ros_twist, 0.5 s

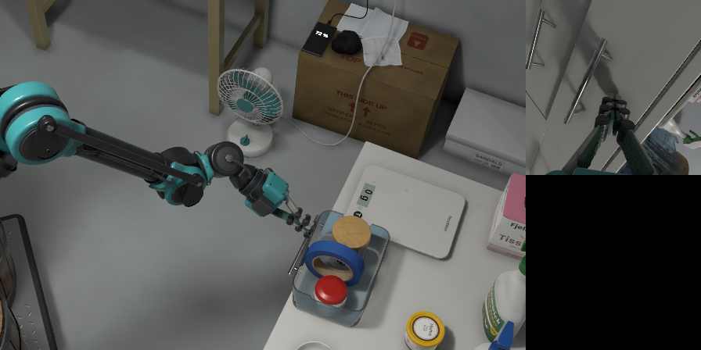R 266 835 132, 61 61 -50, 14 54 83, 0. Camera 1118 323 1659, -54 24 -80, 35 93 4

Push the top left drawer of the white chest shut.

twist: {linear: {x: 0.016, y: 0.015, z: 0.001}, angular: {x: 0.00, y: 0.00, z: 0.00}}
gripper: {position: 0.000}
